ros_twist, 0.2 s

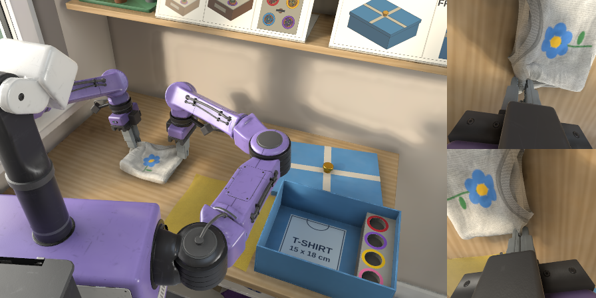R 569 -132 40, 1 4 -100, 95 -30 0, 5. L 616 35 35, -5 -17 -98, -95 30 0, 15. Base. Camera -364 -311 841, 77 4 -64, 7 -100 1

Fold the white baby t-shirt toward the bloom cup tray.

right_twist: {linear: {x: 0.003, y: -0.002, z: -0.001}, angular: {x: -0.02, y: 0.02, z: 0.00}}
right_gripper: {position: 0.000}
left_twist: {linear: {x: 0.002, y: 0.000, z: 0.000}, angular: {x: 0.00, y: 0.01, z: 0.00}}
left_gripper: {position: 0.022}
cmd_vel: {linear: {x: 0.000, y: 0.000}, angular: {z: 0.00}}
